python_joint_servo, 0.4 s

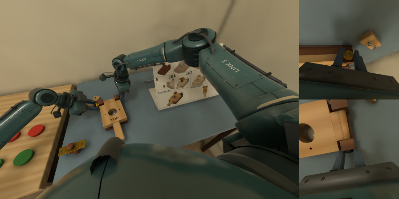R joints 97 9 -116 70 -67 59 -47, 536 10 44, 2 21 -98, 98 18 6, 25. L joints 46 47 -50 100 76 -65 -47, 515 151 39, 28 -53 -80, 96 14 25, 27. Torso joints 399. Base. Head -18 48. Camera 104 -24 466, 64 -21 -74, -31 -95 0
right.servo_j([1.698, 0.155, -2.018, 1.217, -1.177, 1.037, -0.824])
right.gripper.move(0.025)
left.servo_j([0.803, 0.813, -0.877, 1.751, 1.324, -1.127, -0.822])
left.gripper.move(0.027)
torso.move(0.399)
base.move(0.000, 0.000, 0.000)
head.move(-0.314, 0.839)

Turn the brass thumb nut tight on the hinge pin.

right.servo_j([1.577, -0.012, -1.941, 0.754, -0.979, 1.417, -1.063])
right.gripper.move(0.015)
left.servo_j([0.468, 0.913, -0.826, 2.023, 0.554, -0.621, -0.706])
left.gripper.move(0.017)
head.move(-0.312, 0.838)
